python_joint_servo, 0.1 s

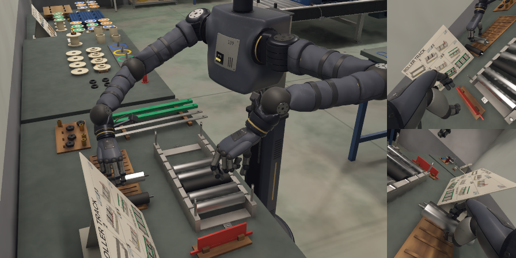R joints 64 11 -76 58 98 -42 -47, 621 86 76, 6 23 -97, 26 94 24, 32, tips 15 23 124, 24 69 125, 7 69 125, -10 40 62, -21 40 56. L joints 84 96 -84 115 93 -53 -7, 442 426 224, 0 4 -100, -91 42 2, 42, tips 15 -19 125, 24 -75 125, 6 -76 125, -10 -40 66, -22 -39 59. Torso joints 771. Base. Camera 1006 1072 830, -50 -72 -49, -82 57 -2
right.servo_j([1.120, 0.185, -1.324, 1.005, 1.717, -0.736, -0.813])
right.gripper.move(0.032)
right.move_thumb(0.015, 0.023, 0.124)
right.move_index(0.024, 0.069, 0.125)
right.move_middle(0.007, 0.069, 0.125)
right.move_ring(-0.010, 0.040, 0.062)
right.move_little(-0.021, 0.040, 0.056)
left.servo_j([1.458, 1.678, -1.466, 2.004, 1.621, -0.933, -0.129])
left.gripper.move(0.042)
left.move_thumb(0.015, -0.019, 0.125)
left.move_index(0.024, -0.075, 0.125)
left.move_middle(0.006, -0.076, 0.125)
left.move_ring(-0.010, -0.040, 0.066)
left.move_little(-0.022, -0.039, 0.059)
torso.move(0.771)
base.move(0.000, 0.000, 0.000)

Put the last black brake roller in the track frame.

right.servo_j([1.202, 0.311, -1.347, 1.244, 1.668, -0.763, -0.611])
right.gripper.move(0.017)
right.move_thumb(0.016, 0.035, 0.122)
right.move_index(0.023, 0.064, 0.124)
right.move_middle(0.006, 0.064, 0.124)
right.move_ring(-0.010, 0.041, 0.059)
right.move_little(-0.021, 0.040, 0.054)
left.servo_j([1.452, 1.493, -1.475, 1.956, 1.627, -0.955, -0.276])
left.move_thumb(0.015, -0.018, 0.125)
left.move_index(0.024, -0.076, 0.125)
left.move_little(-0.021, -0.039, 0.059)
torso.move(0.770)
base.move(0.000, 0.000, -0.001)
